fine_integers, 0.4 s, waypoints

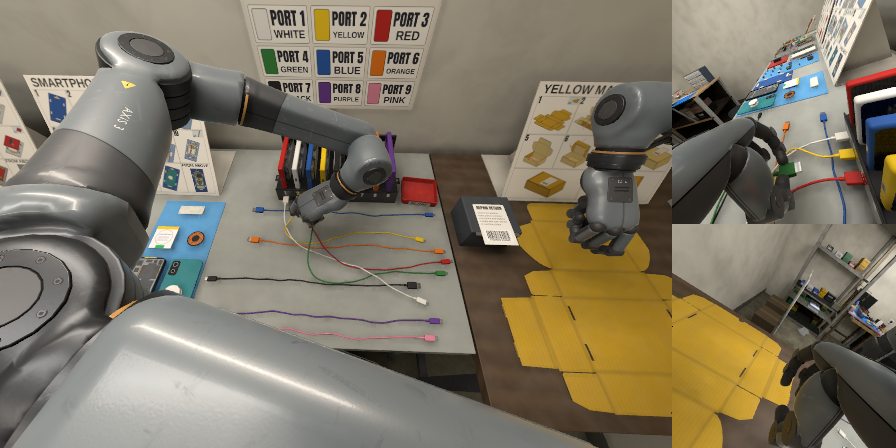R 485 -346 167, 3 -8 -100, -98 -21 -1, 13, tips 17 26 108, 26 67 109, 6 44 75, -13 40 67. L 434 189 66, 14 16 -98, 68 -74 -3, 2, tips 17 -35 107, 25 -61 109, 6 -45 63, -14 -43 56. Base. Head 18 58. Camera 116 21 582, 51 17 -84, 31 -95 0
48540,-34572,16692,24030,-19480,1196,1291,1739,2601,10763,2576,6681,10928,560,4402,7511,-1310,4021,6691,43418,18873,6568,-28198,-10932,-2901,168,1663,-3492,10711,2526,-6132,10865,560,-4488,6301,-1362,-4340,5592,0,0,0,3178,10051

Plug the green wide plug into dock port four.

48466,-34537,16553,24011,-19471,1178,1300,1733,2623,10726,2568,6719,10907,560,4401,7543,-1311,4024,6740,46573,17382,2001,-29333,-8184,-3154,0,1970,-4886,10012,2426,-4832,10173,560,-4496,6303,-1342,-4347,5589,3,0,-3,3189,10052
